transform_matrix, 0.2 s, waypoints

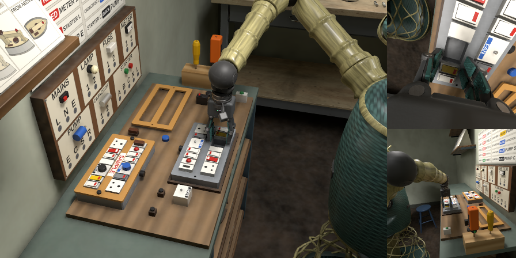R 568 -72 75, 0 1 -100, 100 2 0, 52. Camera 329 1011 965, 23 -75 -62, -96 -29 -1
matrix: -0.017 1.000 0.004 0.568 1.000 0.017 0.006 -0.072 0.006 0.004 -1.000 0.075; gripper: 0.052

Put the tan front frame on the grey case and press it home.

matrix: -0.017 1.000 0.002 0.567 1.000 0.017 0.006 -0.072 0.006 0.003 -1.000 0.077; gripper: 0.051
